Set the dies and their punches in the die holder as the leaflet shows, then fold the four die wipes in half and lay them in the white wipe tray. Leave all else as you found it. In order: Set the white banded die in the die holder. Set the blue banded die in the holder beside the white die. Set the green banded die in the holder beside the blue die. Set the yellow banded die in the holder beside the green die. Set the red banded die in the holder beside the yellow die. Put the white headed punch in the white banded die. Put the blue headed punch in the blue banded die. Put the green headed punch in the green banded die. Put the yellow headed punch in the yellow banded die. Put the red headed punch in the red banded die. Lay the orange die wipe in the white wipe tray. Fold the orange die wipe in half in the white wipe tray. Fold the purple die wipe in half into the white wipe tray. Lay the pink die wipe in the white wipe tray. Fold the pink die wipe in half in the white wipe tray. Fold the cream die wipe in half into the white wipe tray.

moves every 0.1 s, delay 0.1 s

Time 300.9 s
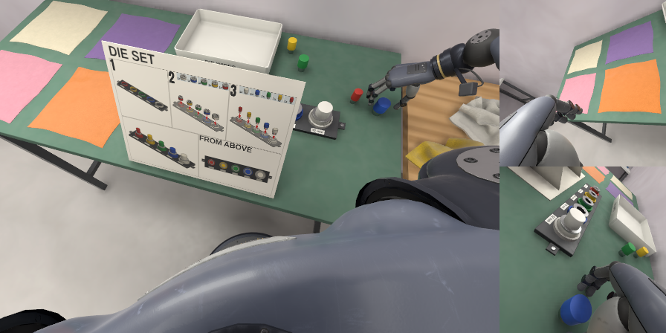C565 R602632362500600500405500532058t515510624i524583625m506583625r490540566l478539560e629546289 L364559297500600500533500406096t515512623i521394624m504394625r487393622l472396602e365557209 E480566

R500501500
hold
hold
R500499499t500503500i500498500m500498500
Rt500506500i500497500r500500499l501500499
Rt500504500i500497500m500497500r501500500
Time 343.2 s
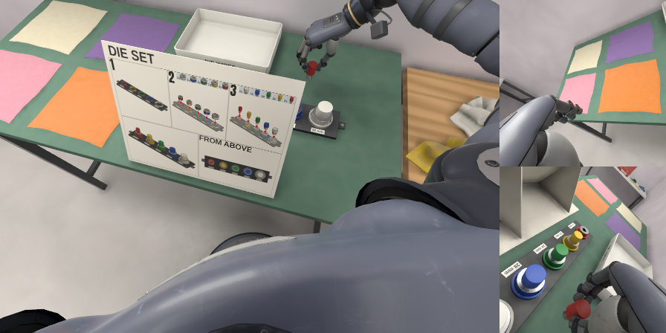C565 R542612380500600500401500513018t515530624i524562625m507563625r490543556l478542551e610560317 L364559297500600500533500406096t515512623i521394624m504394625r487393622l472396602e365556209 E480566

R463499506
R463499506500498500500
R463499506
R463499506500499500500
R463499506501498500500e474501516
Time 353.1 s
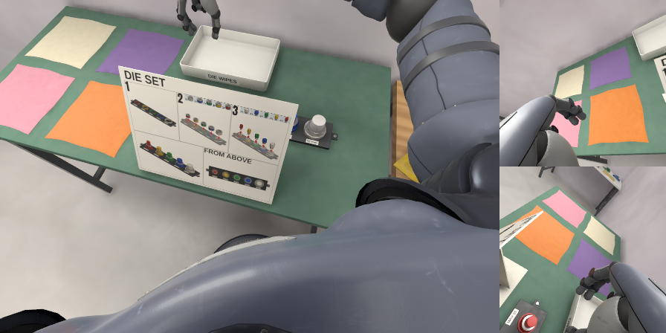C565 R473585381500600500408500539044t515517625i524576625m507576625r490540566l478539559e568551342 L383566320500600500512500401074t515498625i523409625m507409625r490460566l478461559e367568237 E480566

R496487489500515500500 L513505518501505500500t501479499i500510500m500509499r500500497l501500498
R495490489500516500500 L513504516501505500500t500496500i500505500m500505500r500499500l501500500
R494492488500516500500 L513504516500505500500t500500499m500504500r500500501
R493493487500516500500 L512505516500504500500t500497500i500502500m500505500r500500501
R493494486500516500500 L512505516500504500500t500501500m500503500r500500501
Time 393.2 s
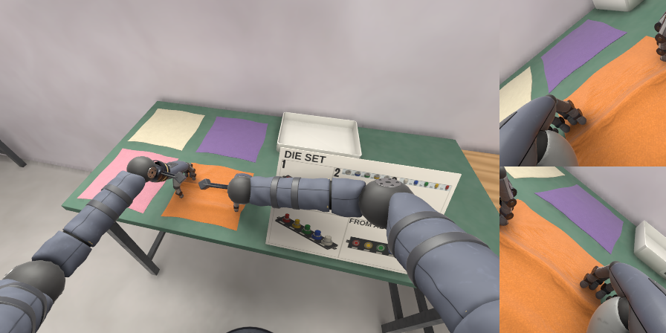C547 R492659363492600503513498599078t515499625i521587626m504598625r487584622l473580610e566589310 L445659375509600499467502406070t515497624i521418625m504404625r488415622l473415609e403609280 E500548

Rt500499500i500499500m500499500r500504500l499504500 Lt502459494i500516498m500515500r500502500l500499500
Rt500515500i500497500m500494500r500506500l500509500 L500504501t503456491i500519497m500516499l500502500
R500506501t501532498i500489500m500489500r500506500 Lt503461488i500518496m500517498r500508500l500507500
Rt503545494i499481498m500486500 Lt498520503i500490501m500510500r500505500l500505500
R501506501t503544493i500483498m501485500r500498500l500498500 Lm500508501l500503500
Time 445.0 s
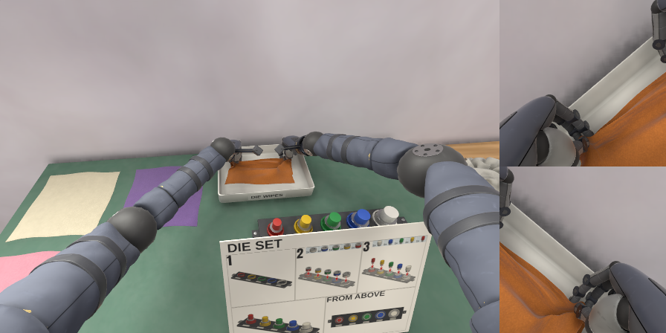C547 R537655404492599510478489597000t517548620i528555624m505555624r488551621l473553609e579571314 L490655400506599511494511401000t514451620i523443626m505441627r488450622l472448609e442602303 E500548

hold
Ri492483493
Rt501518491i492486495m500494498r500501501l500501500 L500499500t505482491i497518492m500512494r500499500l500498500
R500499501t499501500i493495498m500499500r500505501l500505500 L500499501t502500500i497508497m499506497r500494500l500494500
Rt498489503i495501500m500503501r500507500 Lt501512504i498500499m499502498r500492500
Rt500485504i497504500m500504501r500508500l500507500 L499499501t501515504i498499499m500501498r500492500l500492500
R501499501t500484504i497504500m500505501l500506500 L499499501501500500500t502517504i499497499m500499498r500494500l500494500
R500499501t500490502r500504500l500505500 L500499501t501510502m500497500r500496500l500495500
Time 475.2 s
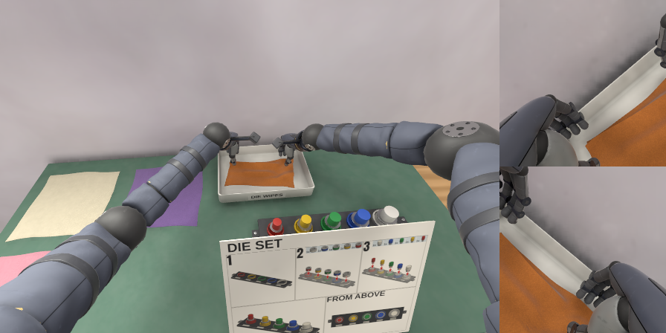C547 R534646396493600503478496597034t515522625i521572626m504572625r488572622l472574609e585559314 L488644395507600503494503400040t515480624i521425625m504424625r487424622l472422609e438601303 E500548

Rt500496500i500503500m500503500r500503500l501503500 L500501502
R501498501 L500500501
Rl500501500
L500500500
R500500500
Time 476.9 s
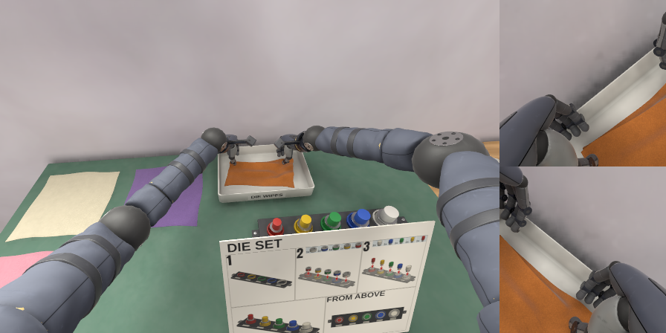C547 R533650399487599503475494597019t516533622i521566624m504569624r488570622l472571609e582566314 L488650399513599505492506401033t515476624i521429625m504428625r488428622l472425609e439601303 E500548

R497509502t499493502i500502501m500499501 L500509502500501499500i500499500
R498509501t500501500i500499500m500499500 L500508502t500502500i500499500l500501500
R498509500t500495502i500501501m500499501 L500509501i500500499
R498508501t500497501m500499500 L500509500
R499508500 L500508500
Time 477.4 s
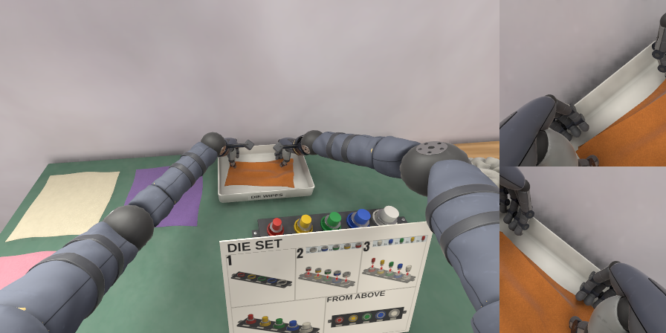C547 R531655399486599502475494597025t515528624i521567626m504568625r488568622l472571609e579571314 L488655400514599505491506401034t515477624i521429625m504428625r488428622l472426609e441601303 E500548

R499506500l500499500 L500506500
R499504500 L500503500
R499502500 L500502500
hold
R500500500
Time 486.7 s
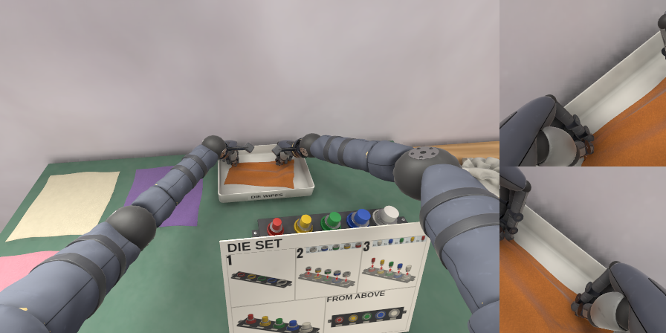C547 R531657399486599503475494597000t514547624i522550626m507549627r487547621l472549610e578572314 L488657400514599505491506401000t515459625i521448626m502452626r487453622l472451609e442601303 E500548

R500499500t506537479
Ri496477488
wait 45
Rt507531483i496480490m503489494l500501500
R500499500t504514493i498491496m502496497r500504500l499505500 L500499500
R500498500t503496500i499500499m502503499r500505500l500505500
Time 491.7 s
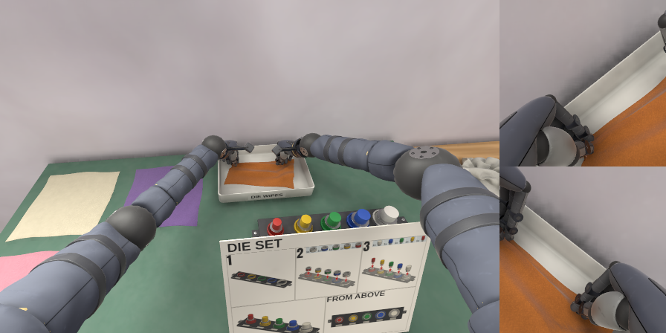C547 R531657399486599503475494597000t513551623i522549625m502548626r487548621l472550609e578572314 L488657400514599505491506401000t515459625i521448626m502452626r487453622l472451609e442601303 E500548

R500497500t503486501i499505499m501509499r500508500l499511501 L500498500
R500497500t502489502i499504500m501505500l501505500 L500497500
R500496500t502484502i499510500m500509500r500509500l500508500 L500496499
Rt502490501i500507500m501506500l501505499 L500496499
R500498499t500491500i500509500m500508500r500508500l500508499 L500496499
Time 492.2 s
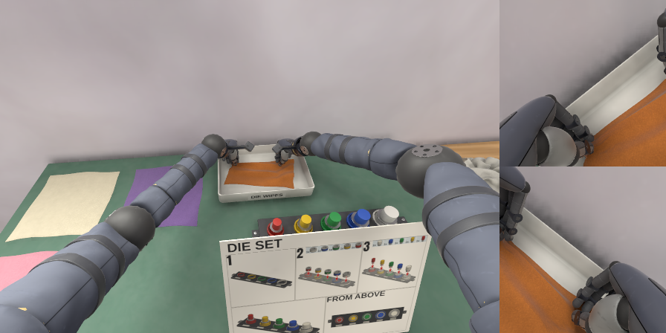C547 R531656400486599503475494597008t515535624i521559625m504558625r487559621l472561610e578571314 L488656400514599505491506401000t515459625i521447626m502452626r487453622l472451609e441601303 E500548

R500498499i500505500 L500495500
R500498500t500494500i500506500m500506500r500506500l500506500 L500493499
Rt500493500i500506500m500506500r500506500l500506500 L500492499
R500499500r500505500 L500493499
R500498500t500494500i500506500m500506500r500506500l500506500 L500493499
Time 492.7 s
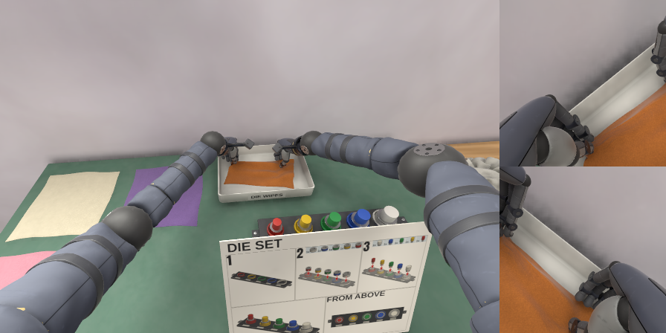C547 R531655399486599502475494597027t515526624i521568625m504568625r487568621l472570609e579571314 L488652400514599505491506401000t515459625i521448626m502452626r487453622l472451609e440601303 E500548

L500493499
R500499500t500495500i500505500m500505500r500505500l500505500 L500493499
R500499500 L500493499
Rt500496500i500504500m500504500r500504500l500504500 L500494500499500500500
R500499500 L500494500
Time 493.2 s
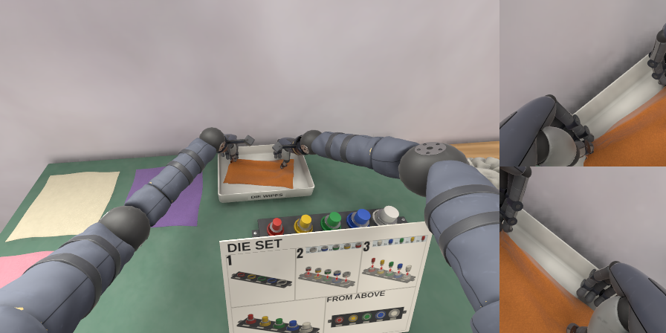C547 R531654400486599503475494597039t515520624i522574625m504574625r487575621l472576609e579570314 L488649399514599505491506401000t515458625i521447626m502452626r487453622l472451609e439601303 E500548

Rt500498500 L500495499
hold
L500499500
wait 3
R500498499
R501497499t500499500i499501500m500501500r500501500l500501500
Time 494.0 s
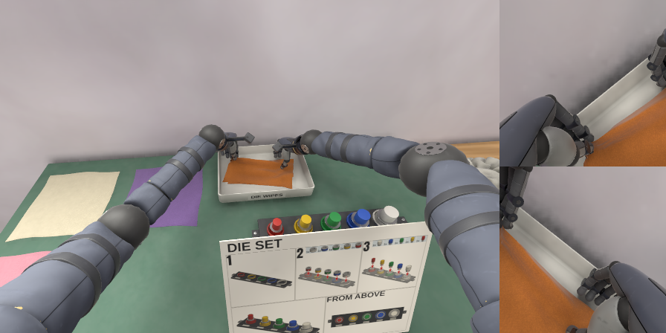C547 R531654399486599502475494597043t515518624i522576625m504576625r487576621l472578609e579570314 L488647399514599504491505401000t515458625i521447626m502452626r487453622l472451609e439601303 E500548

R502494499
R503492498l500501500
R505489497
R506487495t500498500i500502500m500502500r500502500l500502500
R506487493499500499500
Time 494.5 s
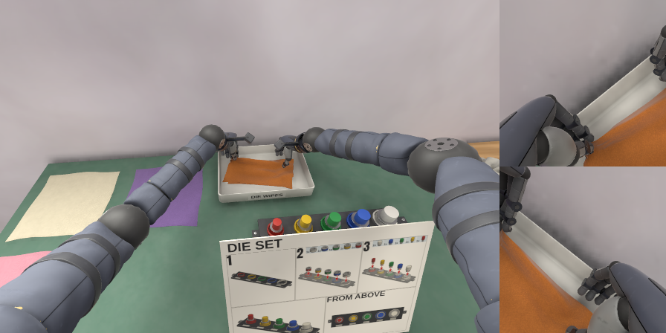C547 R533650398486599503475494597044t515517624i521577625m504577625r487577621l472579609e584566313 L488647399514599504491505401000t515458625i521447626m502452626r487453622l472451609e439601303 E500548

R506488492499501499500t500497500i500502500m500502500r500502500l500503500
R507490490500501498500
R507490489500501498500t501497500i500502500m500502500r500502500l500502500e511484498
R507491489499501498500e511487497
R506491489499501498500t500497500i500503500m500503500r500503500l500502500e511489496
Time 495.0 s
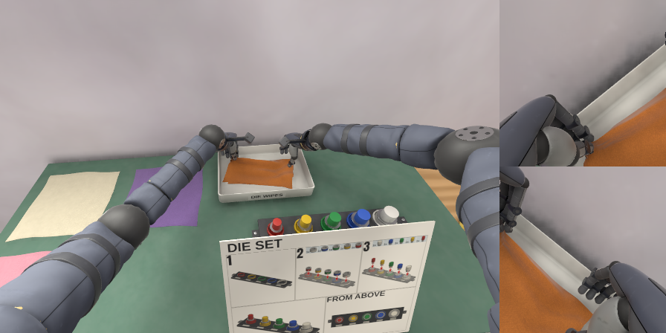C547 R537644394489599502476495597051t515514624i521579625m504580625r487580621l472583609e590558312 L488647399514599504491505401000t515458625i521447626m502452626r487453622l472451609e439601303 E500548

R506492489499501498500t500498500
R506491489499501498500t500498500i500502500r500502500l500502500
R506493491
R504494493500500499500i500501500m500501500r500501500
R503496495
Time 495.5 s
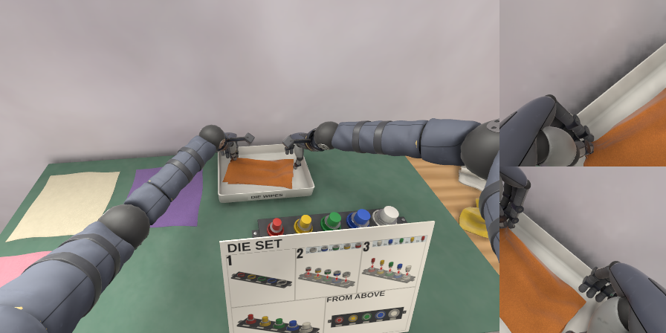C547 R540640388492600501478497597056t515511624i521582625m504582625r487583621l472585609e596554309 L488647399514599504491505401000t515458625i521447626m502452626r487453622l472451609e439601303 E500548

R501498497499500499500
R501499499
hold
hold
hold
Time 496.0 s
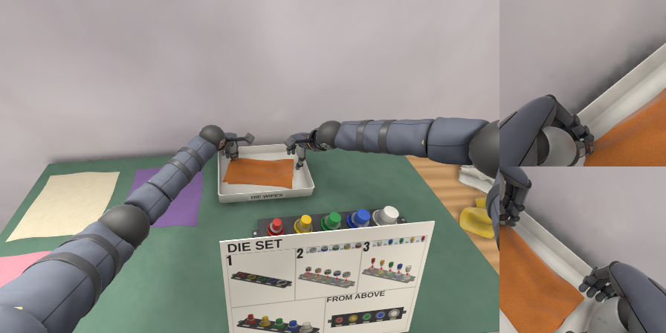C547 R541639387493600501478498597056t515511624i521582625m504583625r487583621l472585609e596554309 L488647399514599504491505401000t515458625i521447626m502452626r487453622l472451609e439601303 E500548

R499500500
R498501502
R498503504500501500500
R497504506t500502500i500499500r500499500l501499500
R496505509499501500500t500501500m500499500
R495506511
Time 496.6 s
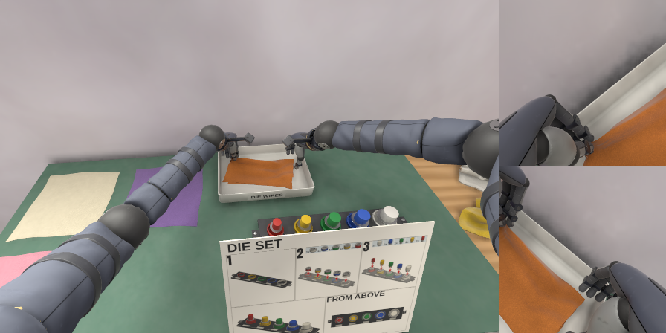C547 R540640389493600500479498598056t515512624i521582625m504583625r487583621l472585609e593555311 L488647399514599504491505401000t515458625i521447626m502452626r487453622l472451609e439601303 E500548

R495507511499501500500t500505500i500497500m500498500r500499500l500499500
R495507511t500501500i500499500m501500500r500498500l500499500
R495507511499501500500t500505500i500497500m500498500l500499500
R495507511t499500500i500499500m500499500l500499500
R495507512500501500500t500499500m500498500l500499500
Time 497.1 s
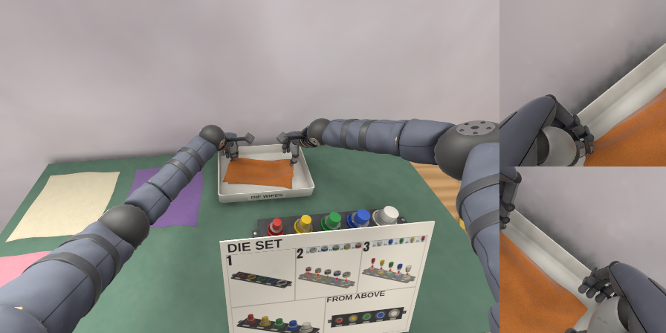C547 R537644395493600498480500598050t515515624i521580625m504581625r487581621l473583609e585560313 L488647399514599504491505401000t515458625i521447626m502452626r487453622l472451609e439601303 E500548

R496508511499501500500t500499500m500499500r500499500l500499500
R497510509m500499500l500499500
R497512506t500501500
R498513504m500499500
R499514502r500499500l500499500
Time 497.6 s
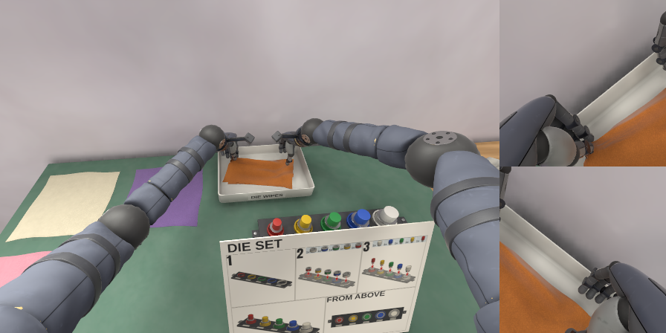C547 R535650400493600497481502598050t515515624i521579625m504579625r487580621l473582609e578567315 L488647399514599504491505401000t515458625i521447626m502452626r487453622l472451609e439601303 E500548

R499514501i500499500
R500513501
R500511501
R499509501
R499506501
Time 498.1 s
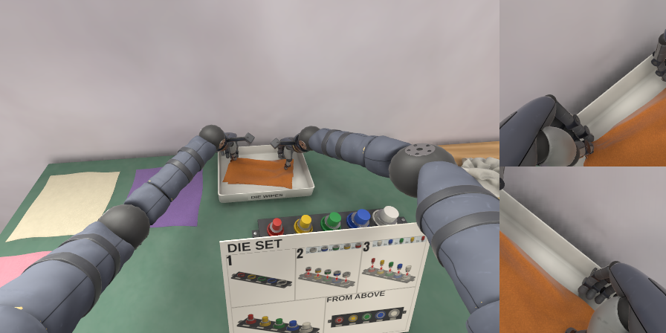C547 R535657401493600497481502598048t515515624i521578625m504579625r487579621l473581609e574573314 L488647399514599504491505401000t515458625i521447626m502452626r487453622l472451609e439601303 E500548

R500504500
hold
hold
hold
Rt500504500i500498500m500499500r500494500l500494500
Rt501518497i500491499m500495499
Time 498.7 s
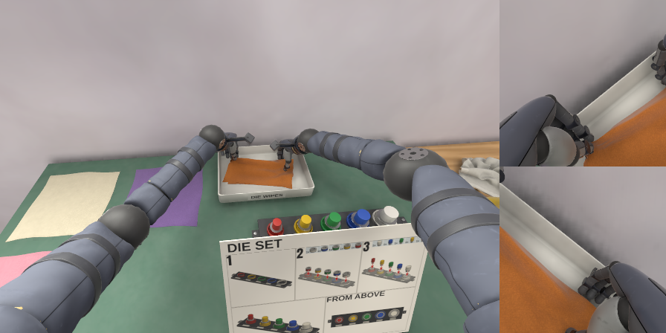C547 R535658401493600497481501598048t515516624i521578625m504579625r487578621l473580609e574574314 L488647399514599504491505401000t515458625i521447626m502452626r487453622l472451609e439601303 E500548

Rt502531492i500484497m500491498
Rt503533489i500482496m500489497r500496500l500496500
Rt502523492i500486497m500490498r500494500l500495500
Rt498479506i500508503m500502502r500500501l500501500
Rt498475509i500509504m500502503r500499500l500499500
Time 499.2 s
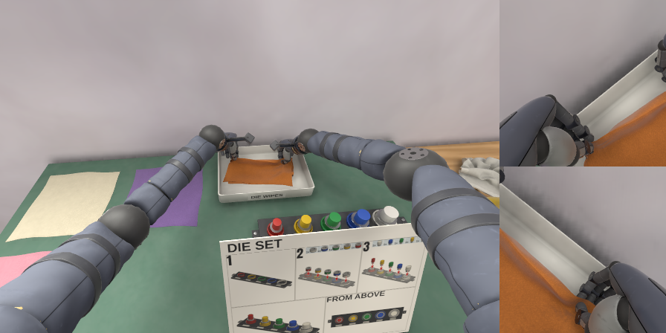C547 R535658401493600497481501598004t517546618i521562623m504567623r487570622l472572609e574574314 L488647399514599504491505401000t515458625i521447626m502452626r487453622l472451609e439601303 E500548

Rt498474508
Rt500498501i501500500r500493500l500493500
Rt501514497i500493498m500497499l500493500
Rt502523494i500489497m500495498r500494500
hold
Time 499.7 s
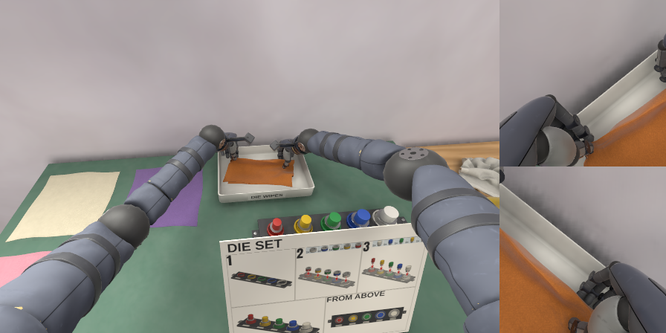C547 R535658401493600497481501598015t516536622i521564624m504567625r487565622l472566609e574574314 L488647399514599504491505401000t515458625i521447626m502452626r487453622l472451609e439601303 E500548

Rt502519493i500490497m500495498
Rt502521490i499488496m500493498r500499500l500498500
Rt502520490i499487496m501493498r500498500
Rt502521488i499486495m501494498r500497500l500497500
Rt503522488i500484494m500494498r500497500l500497500
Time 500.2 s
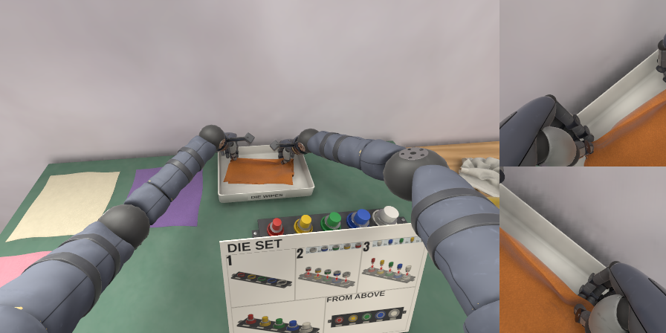C547 R535658401493600497481501598000t517546620i520560624m505561623r487562622l472564609e574574314 L488647399514599504491505401000t515458625i521447626m502452626r487453622l472451609e439601303 E500548

Ri500483494m500494499r500497500
Rt503523487m500493498l500498500
Ri499482493r500498500l500498500
Rt502524487i498481493m500493498r500498500
Rl500498500
Rt503524486m500492497
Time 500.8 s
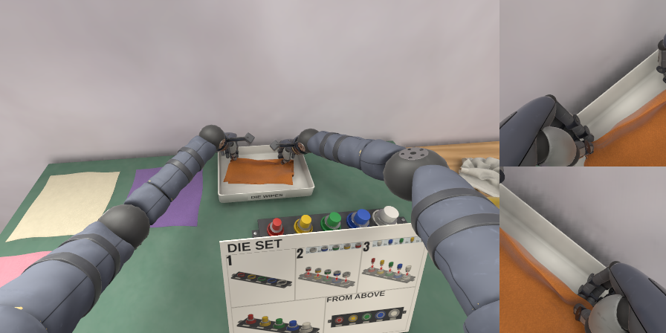C547 R535658401493600497481501598000t516546620i519561625m504560624r487558622l472560609e574574314 L488647399514599504491505401000t515458625i521447626m502452626r487453622l472451609e439601303 E500548

Rt504526485i500480492m501492497r500498500l500498500
Rt504526485i501479492m501492497
hold
Rm500492497
Rr500499500l501499500
hold
R500498500i499479491m500491496 L500499499
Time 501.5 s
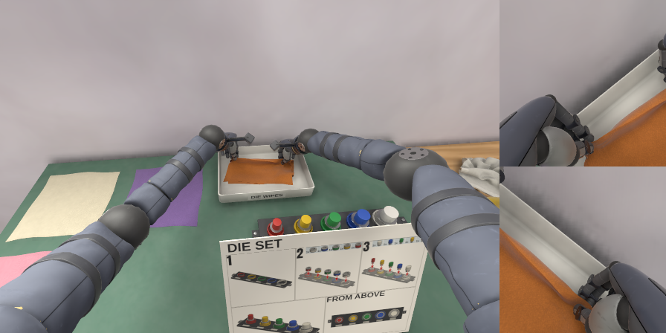C547 R535658401493600497481501598000t517546621i521560625m504559624r487555622l473557609e574574314 L488647399514599504491505401000t515458625i521447626m502452626r487453622l472451609e439601303 E500548

R500495499t503527484e502491502 L500497499
R500492498e504489503 L500496498500500501500
R500489498500501499500 L500494497
R501486498 L501492496500500501500
R501484497 L501491496500500501500
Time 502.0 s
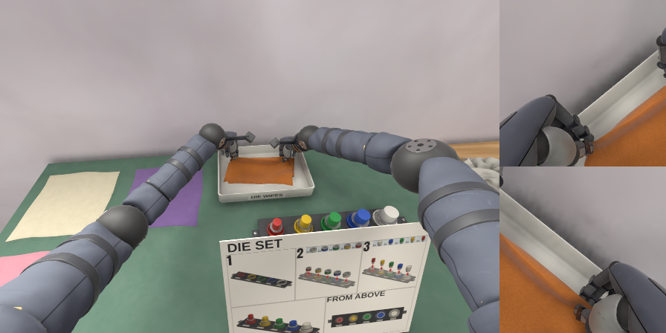C547 R535653400494600498482501598000t516546621i518561625m503559624r487555622l473557609e576568315 L488645398512599504491505401000t515458625i521447626m502453626r487453622l472451609e438601303 E500548

R500483497 L501490495500500501500
R500483496 L501490495500500501500
R500484495 L500490495500500502500
R501484495 L500490494
R501484494 L501489493
